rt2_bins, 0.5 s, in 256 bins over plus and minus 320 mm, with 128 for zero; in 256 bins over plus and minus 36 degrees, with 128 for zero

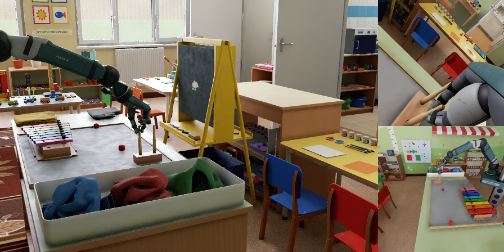R 576 466 140, 0 0 -100, 74 67 0, 0, tips 15 36 124, 16 55 125, 7 44 68. Base. Camera 1122 -930 534, -24 94 -25, 97 25 0

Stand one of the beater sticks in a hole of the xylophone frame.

0 100 128 147 127 128 142 254 128 128 128 128 128 128 128 128 128 128 128 128
